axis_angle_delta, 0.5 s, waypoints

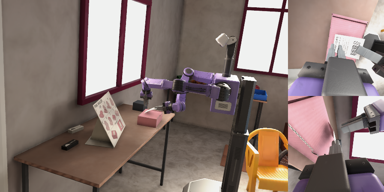R 554 -9 128, 93 -25 -27, 28 0 96, 0. L 642 0 146, 0 -34 -94, -100 -1 0, 12. Base. Camera 128 2058 731, 25 -94 -23, -96 -27 9

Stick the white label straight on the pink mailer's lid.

right position: -0.5 -0.3 -3.3; rotation: -0.03 1.00 -0.01 9.8; gripper: 0.0
left position: -0.5 -2.5 -4.5; rotation: -0.09 -0.98 0.16 0.1
base: 0.0 0.0 0.0
